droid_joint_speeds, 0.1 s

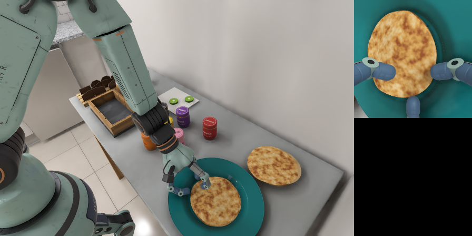R joints 4 30 136 -106 32 -12, 366 -158 34, 21 -53 -82, -31 76 -57, 48, tips 0 -32 133, 28 16 133, -27 16 133. Torso joints 278. Base. Camera 217 -407 565, 31 69 -66, 87 -49 -10

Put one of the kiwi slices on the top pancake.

[-0.13, -0.28, 0.03, 0.54, -0.06, -0.47, 0.67, 0.000, 0.000, 0.000, 0.000, 0.000, 0.000, 0.000, 0.000, 0.000, 0.000, 0.000, 0.000, 0.00]
